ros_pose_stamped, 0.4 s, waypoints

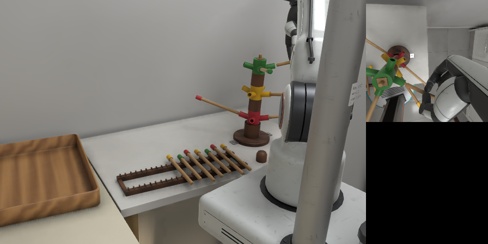R 405 -434 279, -57 59 -58, 26 -53 -80, 0, tips 25 54 155, 27 78 157, 9 64 89, -14 61 79, -31 60 72. Base. Camera -327 658 617, 70 -59 -40, -64 -77 2
pose: {position: {x: 0.4047, y: -0.4335, z: 0.2788}, orientation: {x: -0.850, y: -0.255, z: 0.210, w: 0.410}}
gripper: {position: 0.0000}
thumb: {thumb_x: 0.0246, thumb_y: 0.0538, thumb_z: 0.1551}
index: {index_x: 0.0267, index_y: 0.0776, index_z: 0.1574}
middle: {middle_x: 0.0094, middle_y: 0.0643, middle_z: 0.0891}
ring: {ring_x: -0.0145, ring_y: 0.0609, ring_z: 0.0795}
little: {little_x: -0.0312, little_y: 0.0595, little_z: 0.0721}
base: {forward: 0.0000, left: 0.0000, turn_left: 0.000}

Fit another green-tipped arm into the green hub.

pose: {position: {x: 0.4078, y: -0.4303, z: 0.2761}, orientation: {x: -0.852, y: -0.248, z: 0.213, w: 0.410}}
thumb: {thumb_x: 0.0263, thumb_y: 0.0636, thumb_z: 0.1509}
index: {index_x: 0.0281, index_y: 0.0685, index_z: 0.1524}
middle: {middle_x: 0.0093, middle_y: 0.0643, middle_z: 0.0888}
ring: {ring_x: -0.0141, ring_y: 0.0614, ring_z: 0.0797}
little: {little_x: -0.0306, little_y: 0.0595, little_z: 0.0721}
base: {forward: -0.0001, left: 0.0000, turn_left: 0.000}
